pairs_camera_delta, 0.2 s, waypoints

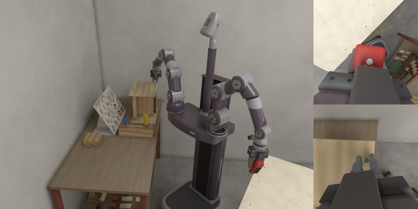R -15 -218 2235, -8 55 83, 99 -5 13, 22. L 541 339 1363, 0 89 45, -100 0 -1, 46. Base. Camera 1908, 0 -89 -45

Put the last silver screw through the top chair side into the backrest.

R: position x=+0 y=-9 z=-4 | L: position x=+0 y=-1 z=+0 rotation rx=+0.0 ry=+0.0 rz=-0.1 grip=-10 | base forward=+0 left=+0 turn_left=+0.0
